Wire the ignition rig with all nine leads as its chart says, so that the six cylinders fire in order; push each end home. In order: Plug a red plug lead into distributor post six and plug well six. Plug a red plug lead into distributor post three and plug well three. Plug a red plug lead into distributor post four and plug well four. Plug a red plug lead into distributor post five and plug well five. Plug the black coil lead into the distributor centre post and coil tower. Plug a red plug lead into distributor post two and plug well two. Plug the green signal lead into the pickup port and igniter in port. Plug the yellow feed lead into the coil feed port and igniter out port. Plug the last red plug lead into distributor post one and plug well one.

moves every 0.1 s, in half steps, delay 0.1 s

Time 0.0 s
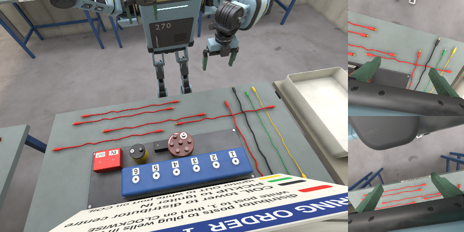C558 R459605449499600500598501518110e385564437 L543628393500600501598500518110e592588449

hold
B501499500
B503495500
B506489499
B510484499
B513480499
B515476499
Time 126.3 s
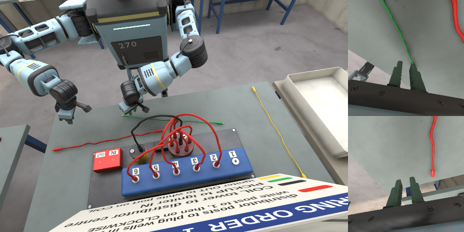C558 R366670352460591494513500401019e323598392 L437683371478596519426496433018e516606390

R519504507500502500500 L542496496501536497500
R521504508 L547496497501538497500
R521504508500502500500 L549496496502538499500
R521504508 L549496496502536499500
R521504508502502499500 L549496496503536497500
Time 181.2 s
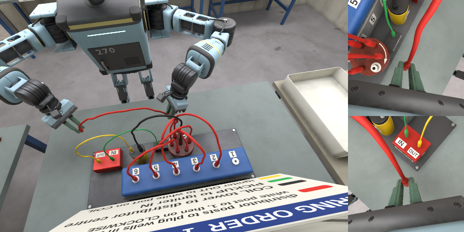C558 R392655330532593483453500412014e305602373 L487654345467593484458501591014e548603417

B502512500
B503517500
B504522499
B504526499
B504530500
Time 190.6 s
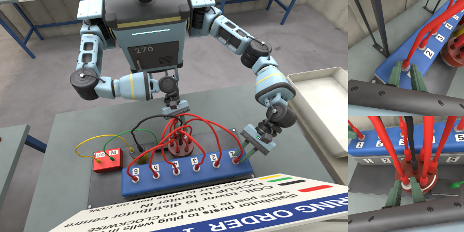C558 R501664333529570435409500459027e409614359 L558659301445571455437500578028e586617402

R472478545 L536482580
R471482537 L531484589
R473482532 L527486595
R474484529 L525486599
R476484529e484486498 L524486601
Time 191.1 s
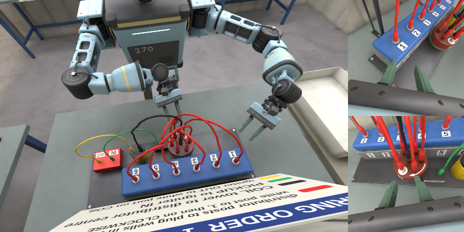C558 R494658344529570435409500459040e403612359 L567654325445571455437501578040e603615427

R476486524e486486498 L524488601
R478486523e487490499 L522488602
R479488521e487494499 L519488601
R480488518e487492499 L517486602
R480494520 L517488602
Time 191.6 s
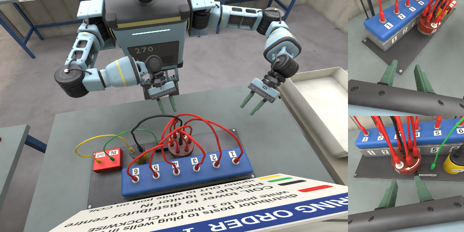C558 R487654350529570435409500459040e399609358 L573651354445571455437500578040e611609454

R480492520 L517484596
R486496513 L510490566
L503498525
hold
hold
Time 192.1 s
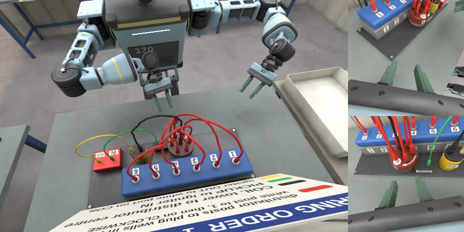C558 R485653353529570435409500459040e397609358 L575649368445571455437500578040e611605468

hold
R499500503
hold
hold
hold
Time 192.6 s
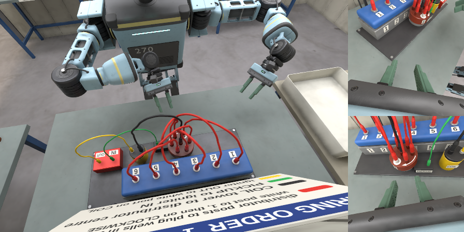C558 R485653353529570435409500459040e398609358 L575649368445571456437500578040e611605468

hold
hold
hold
hold
hold
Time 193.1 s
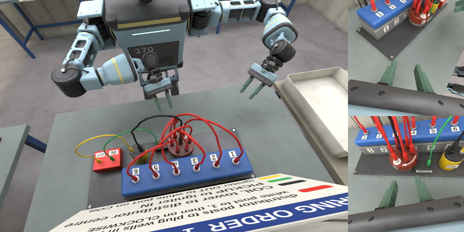C558 R485653353529570435409500459040e397609358 L575649367445571456437500578040e611605468

hold
hold
hold
hold
hold
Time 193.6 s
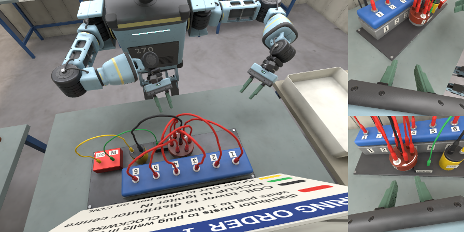C558 R485653353529570435409500459040e397609358 L575649367445571456437500578040e611605468

done
